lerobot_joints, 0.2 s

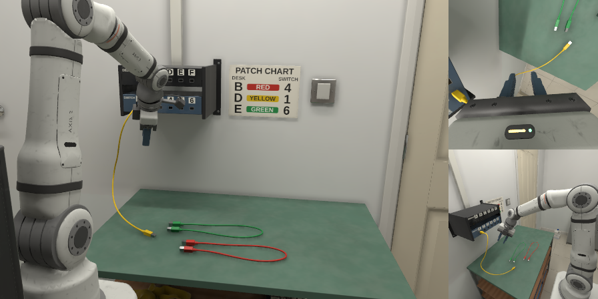R joints 5 5 112 27 44 45, 567 25 1119, 40 28 -87, -82 -32 -47, 33. Torso joints 481. Base. Camera -507 -427 1380, 95 18 -25, 19 -98 1
{"j1.pos": 5.0, "j2.pos": 5.1, "j3.pos": 111.7, "j4.pos": 26.8, "j5.pos": 43.5, "j6.pos": 45.3, "grip.pos": 30, "t1.pos": 481.5, "forward.pos": 0.0, "left.pos": 0.0, "turn_left.pos": 0.0}

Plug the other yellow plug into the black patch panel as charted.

{"j1.pos": 1.0, "j2.pos": 6.7, "j3.pos": 112.3, "j4.pos": 13.0, "j5.pos": 43.3, "j6.pos": 61.7, "grip.pos": 30, "t1.pos": 481.4, "forward.pos": 0.0, "left.pos": 0.0, "turn_left.pos": 0.0}
